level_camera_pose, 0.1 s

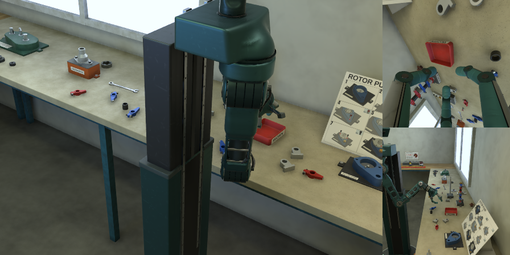R 281 875 1482, 16 82 55, -93 31 -20, 46, tips 0 -32 152, 27 15 153, -27 16 153. Base. Camera 1037, 1 53 85, 100 -2 0
R570719620516582555407531480046t500500500i500500500m500500500 B500500500

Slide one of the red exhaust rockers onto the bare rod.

R570719621516582555407531480046t500500499 B450500497
